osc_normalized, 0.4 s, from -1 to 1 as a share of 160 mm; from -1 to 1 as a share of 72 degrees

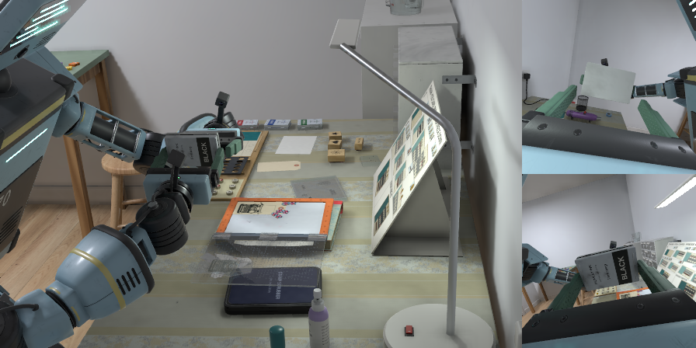R 498 -6 313, 0 98 19, 100 0 0, 96. L 495 53 298, -1 -98 18, -100 0 0, 110. Base. Camera 875 -1213 808, -19 90 -40, 98 17 -7

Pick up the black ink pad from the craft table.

[0.000, 0.000, 0.000, 0.000, 0.000, 0.000, -0.45, 0.020, -0.099, 0.028, -0.006, -0.003, 0.007, -1.00, 0.000, 0.000, 0.000]
